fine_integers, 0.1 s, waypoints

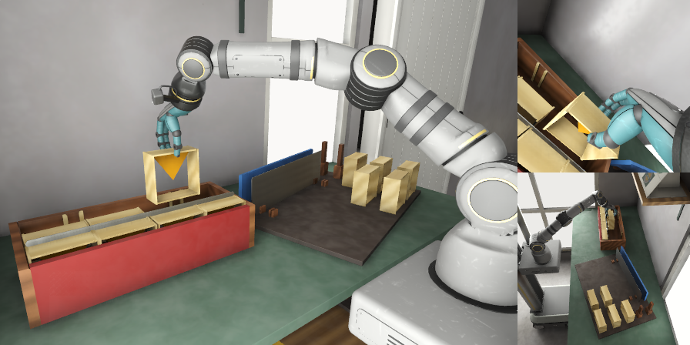R 601 282 248, 0 -1 -100, 100 0 0, 38, tips 11 14 105, 20 65 105, 6 65 105. Base. Camera -84 592 428, 74 -60 -30, -63 -78 2
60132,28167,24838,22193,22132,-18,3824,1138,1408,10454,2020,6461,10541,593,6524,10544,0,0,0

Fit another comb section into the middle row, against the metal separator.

60109,28082,24887,22165,22216,-5,2471,1166,2094,10363,2000,6088,10503,555,6212,10464,235,1358,-17
